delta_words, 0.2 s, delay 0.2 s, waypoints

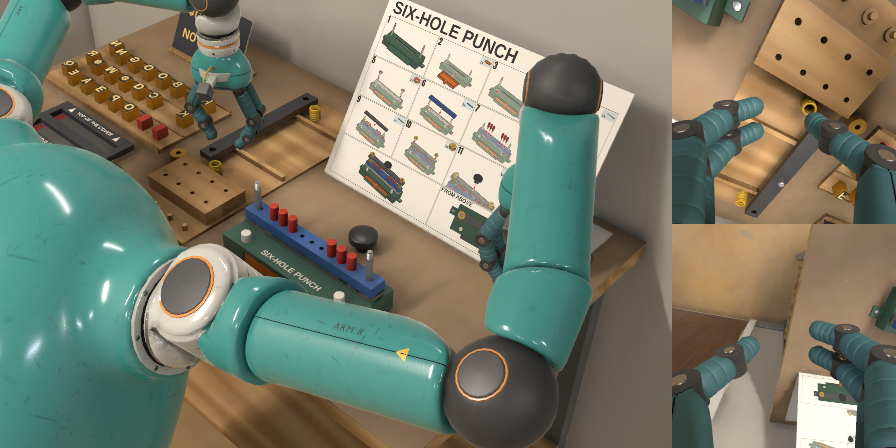R 215 696 759, 0 100 0, -86 0 50, 40, tips 0 -29 146, 12 28 146, -12 28 146. L -161 801 1189, 1 100 0, -96 1 27, 33, tips 0 26 145, 12 -24 146, -12 -24 146. Base. Camera 909, 0 64 77, 100 -1 0

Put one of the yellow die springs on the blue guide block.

R up 1 away 1 cw 1 open 1t500500500i500500500m500500500 L left 25 down 33 away 34 cw 3 open 1t500500500i500499500m500499500 B499500500
